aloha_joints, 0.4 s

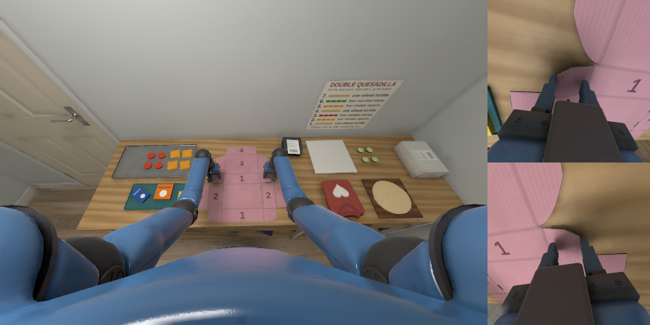R joints -4 25 55 7 -79 2, 569 -152 30, 0 12 -99, 2 -99 -12, 43. L joints -2 23 57 7 -80 2, 563 172 30, 0 -13 -99, 2 -99 13, 43. Torso joints 797. Base. Head 0 57. Camera 100 0 910, 54 0 -84, 0 -100 0
[-0.032, 0.403, 0.998, 0.129, -1.395, 0.030, 0.46, -0.073, 0.430, 0.955, 0.124, -1.377, 0.033, 0.46, 0.797, 0.000, 0.000, 0.000, -0.002, 0.996]

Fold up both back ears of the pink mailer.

[-0.066, 0.385, 1.106, 0.168, -1.478, 0.065, 0.44, -0.101, 0.412, 1.063, 0.172, -1.465, 0.068, 0.43, 0.797, 0.000, 0.000, 0.000, -0.002, 0.996]
